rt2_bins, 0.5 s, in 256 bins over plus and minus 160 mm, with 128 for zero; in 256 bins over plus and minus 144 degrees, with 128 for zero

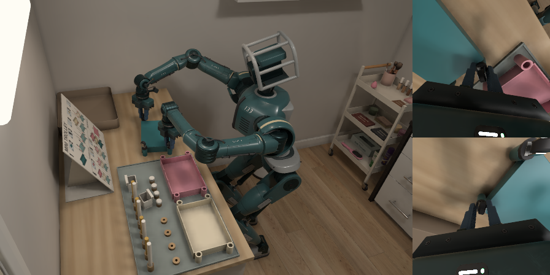R 583 -240 60, 1 0 -100, -74 68 -1, 24. L 471 5 54, 0 -1 -100, -61 79 0, 25. Base. Camera 589 1209 1049, -19 -77 -61, -98 19 7

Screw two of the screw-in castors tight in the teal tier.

0 128 127 128 128 128 132 150 128 129 128 128 128 133 254 128 128 128
